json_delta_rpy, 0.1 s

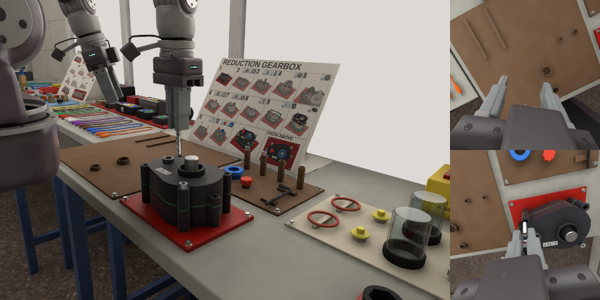R 364 -109 1031, 0 -1 -100, 1 -100 1, 11. L 374 192 1047, 25 -17 -95, -59 -80 -1, 57. Base. Camera 13 -607 1168, 66 69 -30, 73 -69 3

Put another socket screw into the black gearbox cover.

{"right": {"position": {"x": 0.3, "y": -0.3, "z": -2.0}, "grip": 0.00}}
